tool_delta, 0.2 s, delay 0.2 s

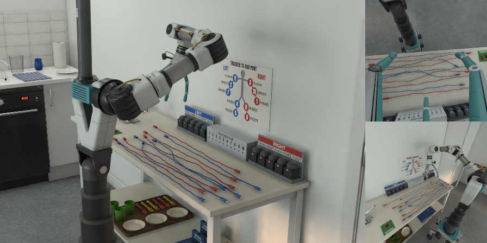R -69 513 2130, -32 94 -6, 3 8 100, 175, tips 0 -96 200, 83 48 200, -83 48 200. Base. Camera 838, 0 29 96, 100 0 0

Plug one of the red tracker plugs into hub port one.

R505506502501500500500i500500500m500500500 B528590477
